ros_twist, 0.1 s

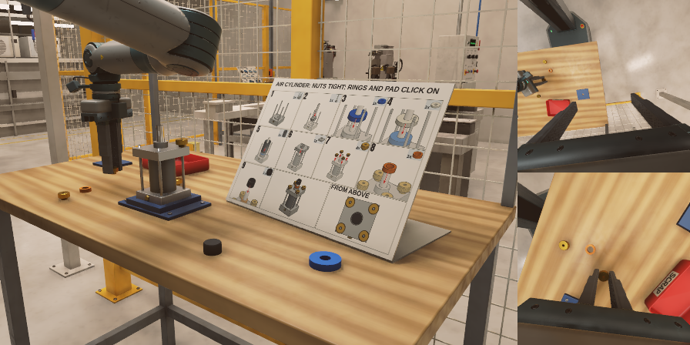R 498 -23 894, -1 -1 -100, 95 31 -1, 24. L 563 384 1297, 0 0 -100, 0 100 0, 128. Base. Camera -100 -953 1140, 76 60 -24, 62 -79 -1

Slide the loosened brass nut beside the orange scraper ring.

right_twist: {linear: {x: -0.001, y: 0.011, z: -0.059}, angular: {x: 0.04, y: 0.04, z: -0.31}}
right_gripper: {position: 0.000}
left_twist: {linear: {x: 0.000, y: 0.000, z: 0.000}, angular: {x: 0.00, y: 0.00, z: 0.00}}
left_gripper: {position: 0.128}
cmd_vel: {linear: {x: 0.000, y: 0.000}, angular: {z: 0.00}}
